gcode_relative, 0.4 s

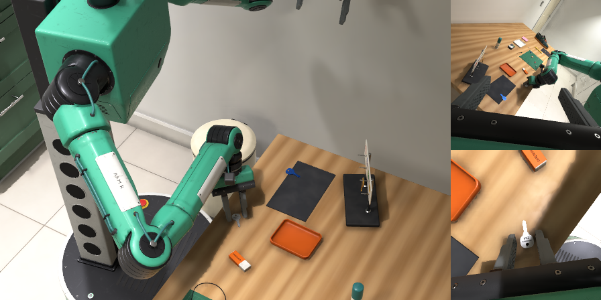R 441 -186 15, 22 -33 -92, -83 -56 0, 31. L 538 250 367, 10 -95 -30, -91 -21 36, 110. Camera 890 -1313 1473, -27 65 -71, 94 33 -5

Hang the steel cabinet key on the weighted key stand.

T1 G91 G1 X-0.2 Y-0.7 Z-1.0 A0.0 B0.0 C0.0 S12.5
